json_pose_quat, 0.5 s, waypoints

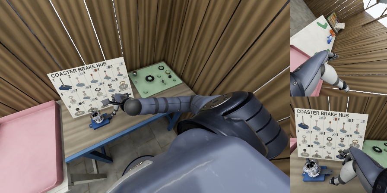R 466 -81 981, 27 46 -85, 88 -47 3, 52, tips 16 -1 124, 15 88 125, 6 43 74, -10 41 66, -21 39 59. L 477 444 1338, 100 1 7, -2 -92 40, 96, tips 15 12 123, 21 -106 124, 4 -106 125, -13 -107 122, -28 -104 102. Base. Head -36 55. Camera 109 -43 1518, 47 -34 -82, -59 -80 0
{"right": {"position": [0.466, -0.081, 0.981], "rotation": [0.132, -0.821, -0.499, -0.245], "gripper": 0.052, "thumb": [0.016, -0.001, 0.124], "index": [0.015, 0.088, 0.125], "middle": [0.006, 0.043, 0.074], "ring": [-0.010, 0.041, 0.066], "little": [-0.021, 0.039, 0.059]}, "left": {"position": [0.477, 0.444, 1.338], "rotation": [0.147, 0.667, 0.142, 0.716], "gripper": 0.096, "thumb": [0.015, 0.012, 0.123], "index": [0.021, -0.106, 0.124], "middle": [0.004, -0.106, 0.125], "ring": [-0.013, -0.107, 0.122], "little": [-0.028, -0.104, 0.102]}, "base": [0.000, 0.000, 0.000], "head": [-0.636, 0.953]}

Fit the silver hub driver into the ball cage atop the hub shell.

{"right": {"position": [0.441, -0.193, 0.964], "rotation": [0.102, -0.871, -0.351, -0.328], "gripper": 0.032, "thumb": [0.015, 0.011, 0.124], "index": [0.015, 0.078, 0.125], "middle": [0.006, 0.044, 0.074], "ring": [-0.010, 0.041, 0.065], "little": [-0.021, 0.039, 0.058]}, "left": {"position": [0.476, 0.444, 1.339]}, "head": [-0.634, 0.954]}
